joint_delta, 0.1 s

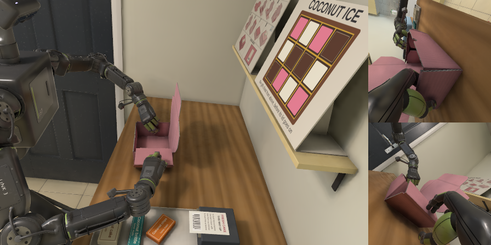R joints 21 37 -22 89 120 -55 -90, 499 -127 59, 36 66 -65, 6 68 73, 51, tips 15 14 124, 23 79 125, 6 79 125, -10 40 66, -21 39 60. L joints 63 60 -81 109 77 -30 -59, 509 173 40, 63 -1 -77, 3 100 1, 5, tips 14 -35 124, 23 -55 123, 5 -54 124, -11 -44 55, -22 -42 50. Torso joints 410. Base. Camera 446 -849 706, 16 84 -51, 99 -13 10

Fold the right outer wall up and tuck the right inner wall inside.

R497445512470538482475500t500500500i500500500m500500500r500500500l499500499 L494497497495506506493496t505479492i500502499m500509495r500501501l500500500 B500500500
